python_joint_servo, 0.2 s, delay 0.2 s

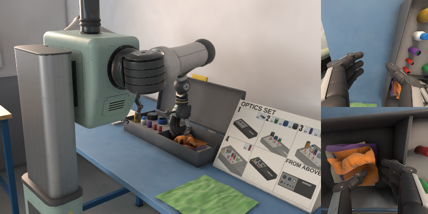R joints 96 -8 -120 65 -66 17 78, 560 53 59, -1 -4 -100, 5 100 -4, 33, tips 0 -26 145, 23 25 147, 0 25 147, -23 25 147. L joints 111 48 -118 133 -72 2 -11, 389 217 136, 0 0 -100, 100 -6 0, 52, tips 0 36 145, 23 -34 147, 0 -34 147, -23 -34 147. Torso joints 796. Base. Camera -527 -917 647, 67 68 -30, 72 -69 2
right.servo_j([1.667, -0.143, -2.095, 1.140, -1.147, 0.299, 1.368])
right.gripper.move(0.033)
right.move_thumb(0.000, -0.026, 0.145)
right.move_index(0.023, 0.025, 0.147)
right.move_middle(0.000, 0.025, 0.147)
right.move_ring(-0.023, 0.025, 0.147)
left.servo_j([1.929, 0.838, -2.060, 2.324, -1.250, 0.027, -0.196])
left.gripper.move(0.052)
left.move_thumb(0.000, 0.036, 0.145)
left.move_index(0.023, -0.034, 0.147)
left.move_middle(0.000, -0.034, 0.147)
left.move_ring(-0.023, -0.034, 0.147)
torso.move(0.796)
base.move(0.000, 0.000, 0.000)

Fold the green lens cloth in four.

right.servo_j([1.686, -0.126, -2.114, 1.183, -1.124, 0.305, 1.392])
right.gripper.move(0.045)
right.move_thumb(0.000, -0.033, 0.145)
right.move_index(0.023, 0.031, 0.147)
right.move_middle(0.000, 0.032, 0.147)
right.move_ring(-0.023, 0.032, 0.147)
left.gripper.move(0.053)
left.move_index(0.023, -0.035, 0.147)
